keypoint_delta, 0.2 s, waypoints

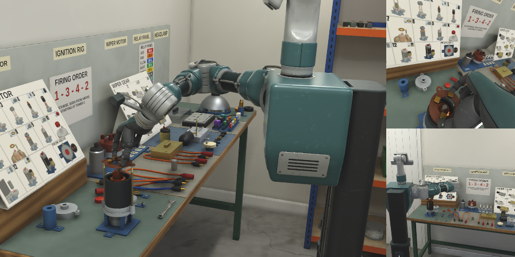R -190 445 1200, -28 95 -14, -46 0 89, 37, tips 15 11 125, 15 81 126, 7 45 63, -10 42 56, -22 41 51. Base. Camera 656, 1 28 96, 100 -4 0

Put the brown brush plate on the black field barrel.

R500502501494501512506501487t500516498i502484498m500500500r500499501l501499501 B500500500
